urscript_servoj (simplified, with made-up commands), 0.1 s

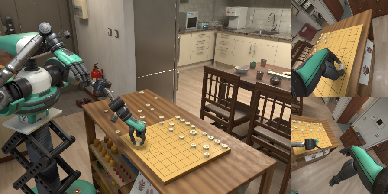R joints 121 46 -64 99 -97 108 -129, 466 -171 428, 0 0 -100, 100 0 0, 96, tips 15 -12 123, 21 106 124, 4 106 125, -13 107 122, -28 104 102. L joints 79 7 -70 63 34 -78 62, 658 -8 66, 0 -1 -100, -99 -16 0, 9, tips 15 -31 124, 15 -64 125, 7 -45 62, -10 -43 56, -22 -42 51. Torso joints 253. Base. Camera 1076 -924 751, -35 85 -40, 93 37 -2
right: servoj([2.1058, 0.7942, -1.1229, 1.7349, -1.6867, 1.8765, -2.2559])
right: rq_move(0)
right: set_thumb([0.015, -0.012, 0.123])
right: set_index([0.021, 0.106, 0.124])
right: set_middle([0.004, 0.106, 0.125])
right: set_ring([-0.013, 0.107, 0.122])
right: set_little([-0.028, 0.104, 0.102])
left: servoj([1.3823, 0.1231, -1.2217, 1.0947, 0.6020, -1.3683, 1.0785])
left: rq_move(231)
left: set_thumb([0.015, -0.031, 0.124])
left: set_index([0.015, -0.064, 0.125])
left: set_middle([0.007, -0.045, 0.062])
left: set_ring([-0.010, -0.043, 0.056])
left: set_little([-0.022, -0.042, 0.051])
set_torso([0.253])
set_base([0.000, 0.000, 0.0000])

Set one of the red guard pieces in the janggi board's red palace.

left: servoj([1.3750, 0.1168, -1.2259, 1.0933, 0.5949, -1.3657, 1.0866])
left: rq_move(255)
left: set_thumb([0.016, -0.044, 0.120])
left: set_index([0.017, -0.051, 0.121])
left: set_ring([-0.010, -0.044, 0.055])
set_base([0.000, 0.000, 0.0001])
